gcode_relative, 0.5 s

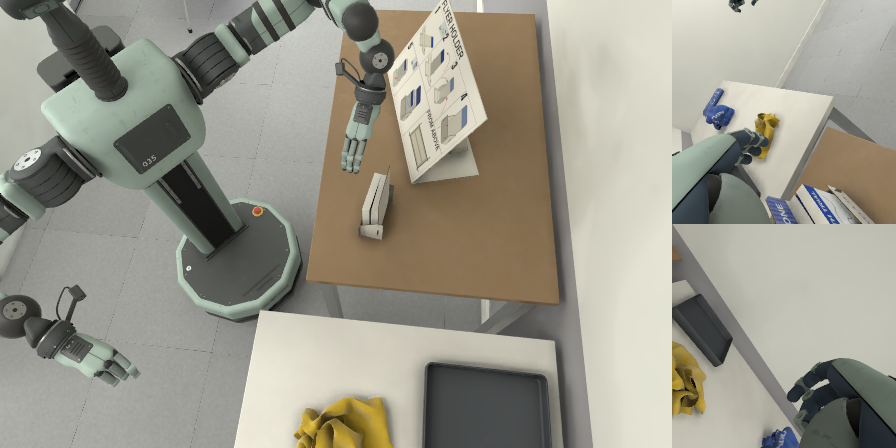R 500 -311 311, 47 1 -88, 80 43 42, 28, tips 13 12 91, 13 68 91, 5 37 62, -8 34 55. L 428 331 268, 2 2 -100, -42 91 1, 81, tips 13 31 88, 17 -110 90, 3 -111 91, -10 -111 88. Base. Camera 849 -59 1110, -34 24 -91, 68 73 -7

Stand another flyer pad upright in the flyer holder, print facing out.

M2
